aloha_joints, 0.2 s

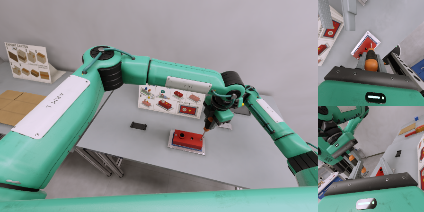R joints 31 45 -27 78 -38 100 -64, 533 -285 223, -35 94 2, 86 33 -39, 55. L joints 94 -14 -98 84 -85 81 22, 432 -236 218, 1 0 -100, -97 -25 -1, 29. Torso joints 746. Base. Head -2 49. Camera 133 -6 684, 66 -3 -75, -4 -100 0
[1.647, -0.246, -1.713, 1.460, -1.489, 1.415, 0.377, 0.26, 0.540, 0.786, -0.477, 1.362, -0.658, 1.751, -1.124, 0.50, 0.746, 0.000, 0.000, 0.000, -0.040, 0.849]

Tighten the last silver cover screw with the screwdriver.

[1.632, -0.241, -1.706, 1.464, -1.503, 1.421, -0.140, 0.00, 0.541, 0.786, -0.477, 1.361, -0.657, 1.751, -1.124, 0.50, 0.746, 0.000, 0.000, 0.000, -0.041, 0.849]
